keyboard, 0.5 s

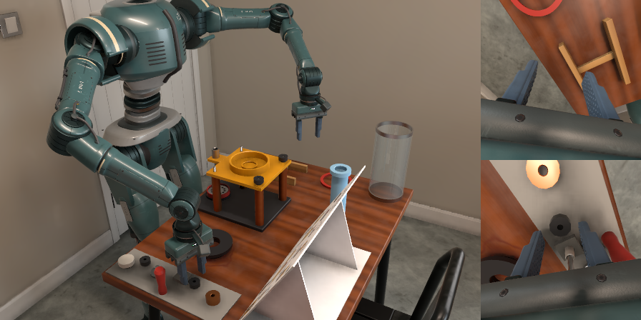R -146 770 840, 0 100 0, -73 0 -69, 45. L 212 667 1402, 0 100 0, -96 1 -29, 58. Base. Camera 818, -2 47 88, 100 4 0

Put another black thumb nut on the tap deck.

R> f5 s1 e5
